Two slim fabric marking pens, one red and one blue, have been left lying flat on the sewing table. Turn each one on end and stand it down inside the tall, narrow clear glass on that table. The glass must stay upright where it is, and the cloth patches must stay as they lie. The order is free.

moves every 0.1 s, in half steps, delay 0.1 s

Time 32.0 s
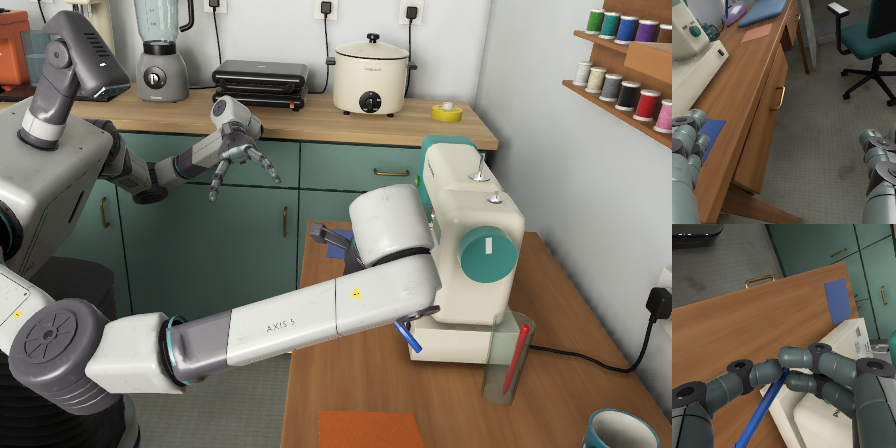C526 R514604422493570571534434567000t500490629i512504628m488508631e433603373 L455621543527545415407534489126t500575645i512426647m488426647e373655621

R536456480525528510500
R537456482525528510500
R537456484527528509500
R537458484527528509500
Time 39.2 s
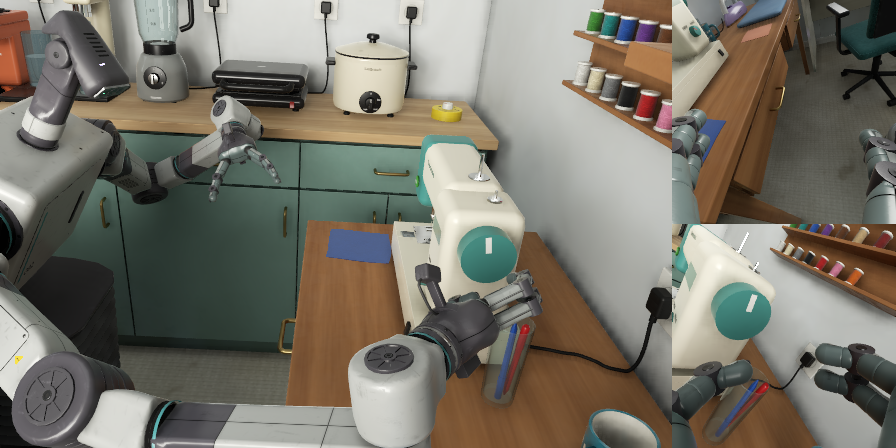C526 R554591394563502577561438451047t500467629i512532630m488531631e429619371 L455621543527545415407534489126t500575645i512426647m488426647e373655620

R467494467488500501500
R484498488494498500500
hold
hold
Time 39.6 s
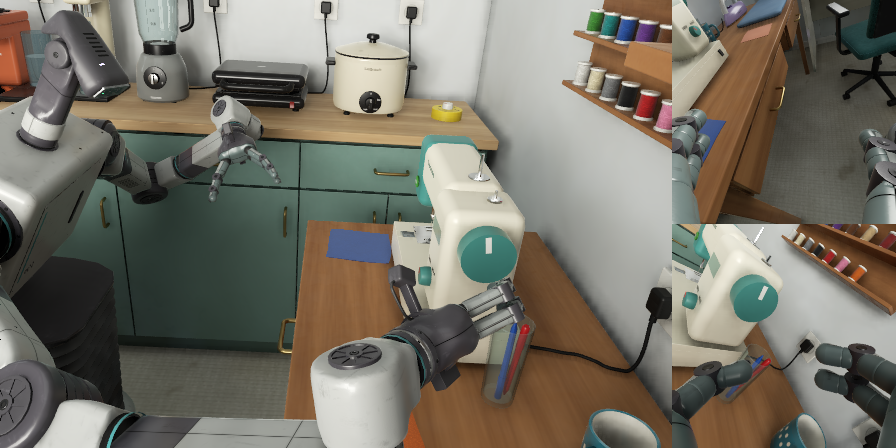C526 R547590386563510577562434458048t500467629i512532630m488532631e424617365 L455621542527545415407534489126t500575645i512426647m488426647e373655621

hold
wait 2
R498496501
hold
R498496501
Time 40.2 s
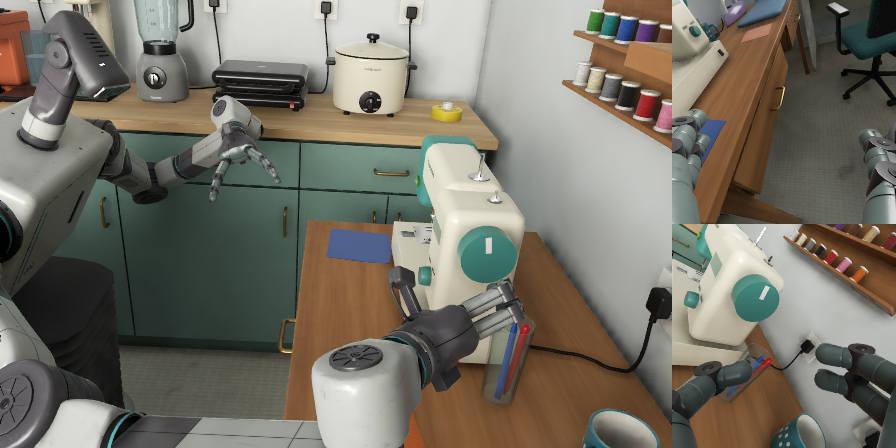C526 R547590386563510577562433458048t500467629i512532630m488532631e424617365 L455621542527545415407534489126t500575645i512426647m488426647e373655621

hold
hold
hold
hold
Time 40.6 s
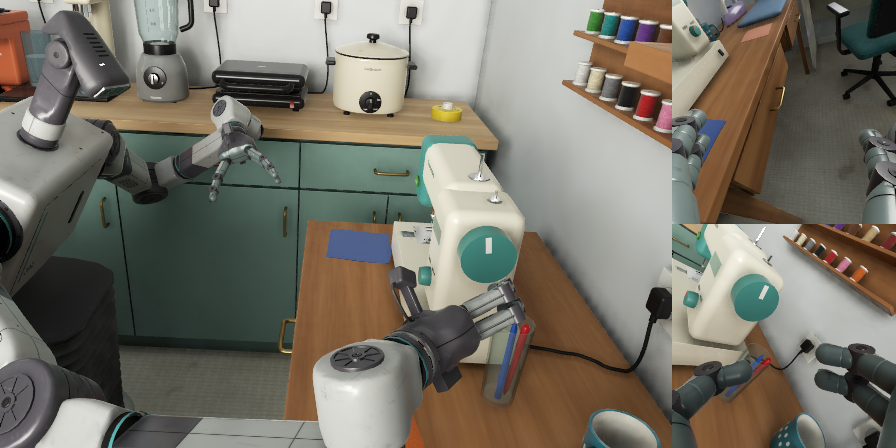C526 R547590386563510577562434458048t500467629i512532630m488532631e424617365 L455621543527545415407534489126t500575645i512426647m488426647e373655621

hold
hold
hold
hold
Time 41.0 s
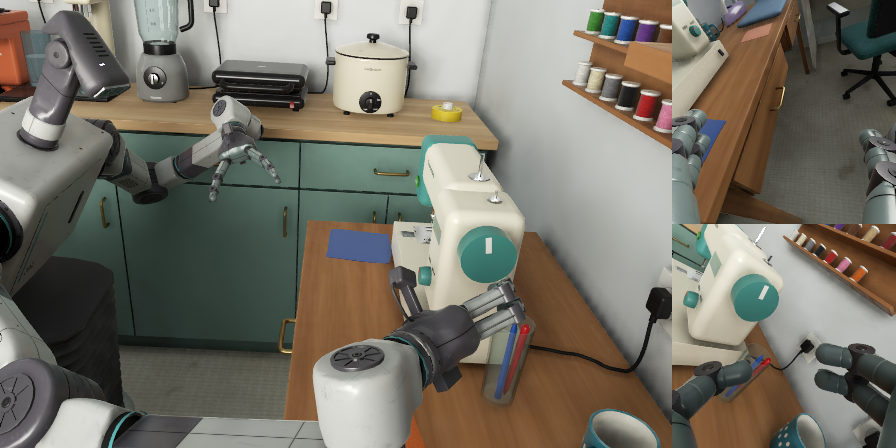C526 R547590386563510577562433458048t500467629i512532630m488532631e424617365 L455621543527545415407534489126t500575645i512426647m488426647e373655621

done
